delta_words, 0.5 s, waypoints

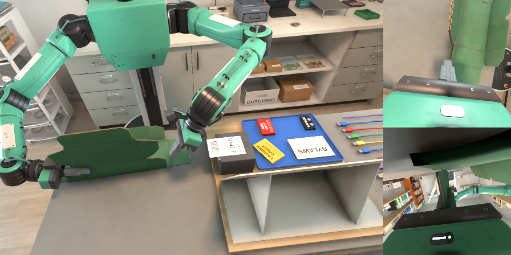R -376 602 422, 97 21 14, -14 2 99, 3. L -87 564 451, -54 83 -14, -17 5 98, 0. Base. Camera 659, -4 71 70, 100 5 0

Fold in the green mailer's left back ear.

R down 2 tipaway 0 close 3 L left 47 down 61 near 8 tipaway 3 ccw 2 tipleft 1 open 1 B500500500
